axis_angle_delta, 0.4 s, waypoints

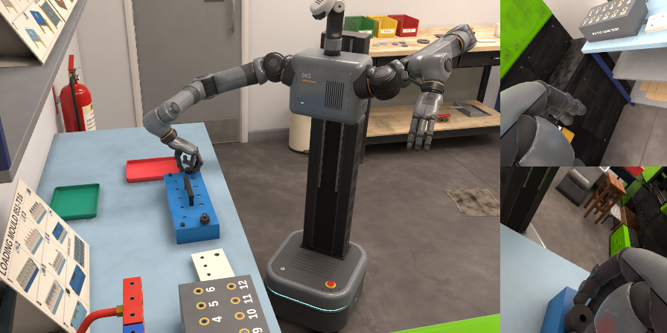R 521 -360 78, 0 1 -100, -47 88 0, 29, tips 17 23 124, 25 68 124, 6 69 125, -13 42 57. L 425 405 329, -1 0 -100, -100 -7 1, 96, tips 17 13 122, 29 -106 123, 6 -107 125, -18 -107 121. Base. Camera 1855 580 928, -79 -40 -46, -46 89 1

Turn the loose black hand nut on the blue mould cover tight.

right position: -0.1 -0.2 -0.1; rotation: -0.42 -0.15 -0.90 1.0; gripper: 2.7; thumb: 0.0 0.3 0.0; index: 0.0 0.2 0.1; middle: 0.0 -0.1 0.0; ring: 0.0 -0.1 0.8
left position: -0.1 -0.1 0.1; rotation: 0.16 -0.93 -0.34 0.1
base: 0.0 0.0 0.0
